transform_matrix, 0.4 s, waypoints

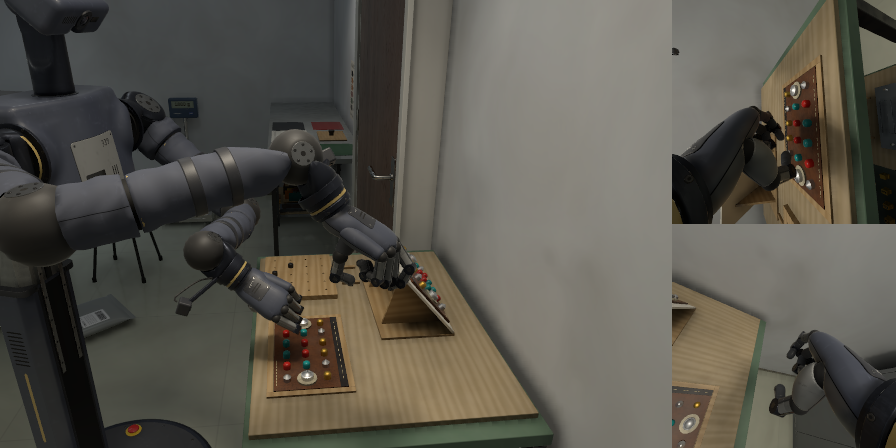R 701 -220 253, 0 0 -100, 100 0 0, 28, tips 16 17 107, 16 77 108, 6 43 74, -10 40 66, -21 39 59. L 525 -62 61, 33 51 -79, -85 53 -1, 9, tips 18 -30 106, 18 -64 108, 7 -44 74, -10 -40 66, -22 -39 59. Base. Camera 782 -857 625, -19 90 -39, 98 21 1
right matrix: -0.003 1.000 -0.004 0.701 1.000 0.003 -0.002 -0.220 -0.002 -0.004 -1.000 0.253; gripper: 0.028; thumb: 0.016 0.017 0.107; index: 0.016 0.077 0.108; middle: 0.006 0.043 0.074; ring: -0.010 0.040 0.066; little: -0.021 0.039 0.059
left matrix: -0.410 -0.851 0.329 0.525 -0.680 0.525 0.511 -0.062 -0.608 -0.014 -0.794 0.061; gripper: 0.009; thumb: 0.018 -0.030 0.106; index: 0.018 -0.064 0.108; middle: 0.007 -0.044 0.074; ring: -0.010 -0.040 0.066; little: -0.022 -0.039 0.059
base: 0.000 0.000 0.000

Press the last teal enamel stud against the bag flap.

right matrix: -0.003 1.000 -0.004 0.701 1.000 0.003 -0.002 -0.220 -0.002 -0.004 -1.000 0.254; thumb: 0.016 0.017 0.106; little: -0.021 0.039 0.058
left matrix: -0.456 -0.870 0.190 0.524 -0.813 0.494 0.308 -0.065 -0.362 -0.014 -0.932 0.065; thumb: 0.018 -0.029 0.106
